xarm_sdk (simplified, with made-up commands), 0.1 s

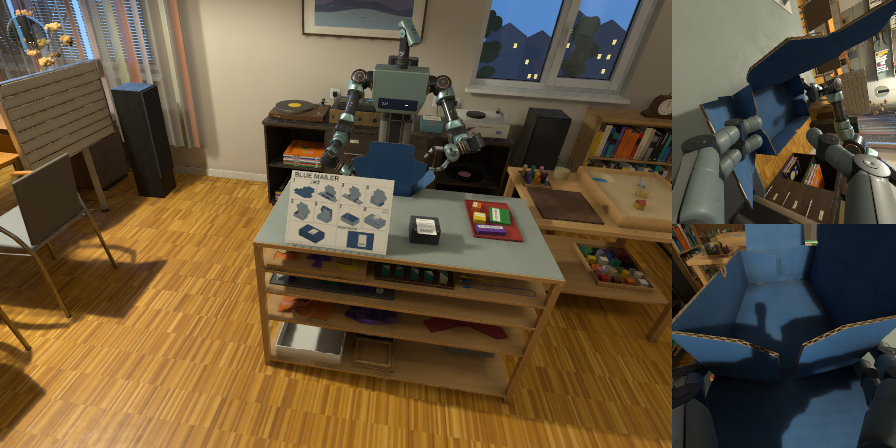R 598 -116 819, 1 87 -50, 100 -1 0, 126, tips 0 -86 138, 12 92 136, -12 83 141. L 604 199 974, 11 -86 -51, -33 -51 79, 48, tips 0 33 145, 12 -32 146, -12 -32 147. Base. Camera 2477 37 1754, -83 -13 -54, -18 98 3
right.set_servo_cartesian([598.1, -116.2, 818.6, 179.6, -60.2, 90.0])
right.set_gripper_position(850)
right.move_thumb(0.0, -86.5, 137.9)
right.move_index(11.5, 92.0, 135.9)
right.move_middle(-11.5, 83.0, 140.8)
left.set_servo_cartesian([604.0, 198.8, 974.0, 122.5, -19.7, -4.9])
left.set_gripper_position(323)
left.move_thumb(0.0, 33.3, 144.9)
left.move_index(11.5, -31.7, 146.4)
left.move_middle(-11.5, -31.8, 146.6)
base.move(0.0, 0.0, 0.0)

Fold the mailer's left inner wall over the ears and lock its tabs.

right.set_servo_cartesian([597.6, -115.5, 816.7, 180.1, -60.2, 89.6])
right.move_thumb(0.0, -69.6, 144.9)
right.move_index(11.5, 85.5, 139.5)
right.move_middle(-11.5, 60.2, 148.7)
left.set_servo_cartesian([595.5, 241.4, 971.1, 119.1, -7.7, 7.5])
left.set_gripper_position(325)
left.move_thumb(0.0, 32.9, 144.9)
left.move_index(11.5, -31.5, 146.4)
left.move_middle(-11.5, -31.4, 146.5)
base.move(-0.1, 0.0, 0.0)
